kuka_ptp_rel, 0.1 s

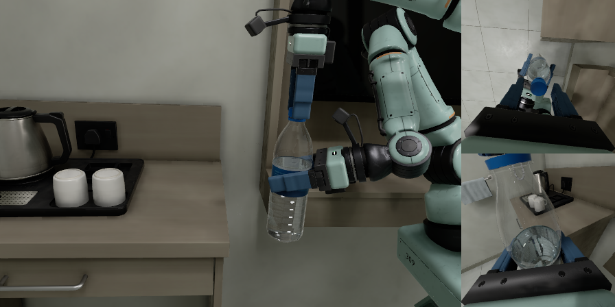R joints -12 20 35 137 66 -87 136, 350 -75 948, 89 -33 -32, -35 -94 0, 71. L joints -71 41 -54 50 10 102 -161, 331 -66 1082, 0 0 -100, -12 -99 0, 56. Torso joints 230. Camera 494 509 1199, -8 -94 -33, -100 7 4

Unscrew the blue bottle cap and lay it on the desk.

R: GRIP(64.7)
L: PTP_REL {A1 0.04, A2 0.03, A3 0.03, A4 -0.05, A5 0.01, A6 0.02, A7 0.00}
